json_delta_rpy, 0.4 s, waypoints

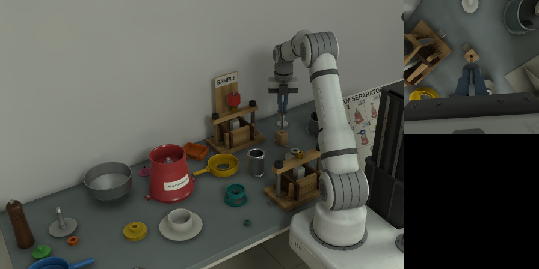R -134 -569 170, 0 0 -100, -84 54 0, 10. Base. Camera 839 789 1065, -36 -78 -52, -89 45 -6

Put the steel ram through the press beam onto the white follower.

{"arm": {"position": {"x": 30.4, "y": 65.0, "z": 57.9}, "rotation": {"roll": 0.4, "pitch": -0.1, "yaw": 3.0}, "grip": 0.00}}
